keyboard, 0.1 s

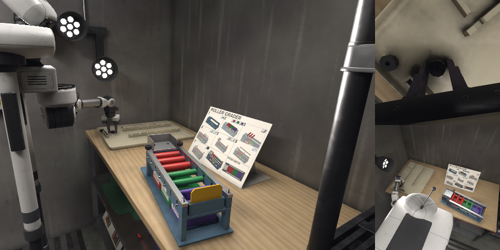R -496 496 1574, 0 97 25, 100 -1 3, 37. Base. Camera 516, 1 27 96, 100 -4 0

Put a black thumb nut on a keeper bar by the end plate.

> x37
